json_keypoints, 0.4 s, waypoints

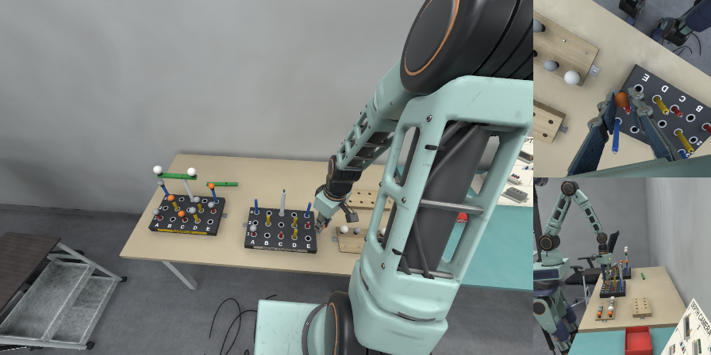R 369 -30 118, 0 -1 -100, -70 72 0, 22. Base. Camera -1 140 758, 67 5 -74, 7 -100 0
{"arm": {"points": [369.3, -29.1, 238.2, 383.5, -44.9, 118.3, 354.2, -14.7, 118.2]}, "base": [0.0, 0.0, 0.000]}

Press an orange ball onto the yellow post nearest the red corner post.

{"arm": {"points": [398.9, 105.1, 265.4, 405.3, 98.1, 145.4, 391.4, 112.4, 145.5]}, "base": [-0.1, 0.2, 0.000]}
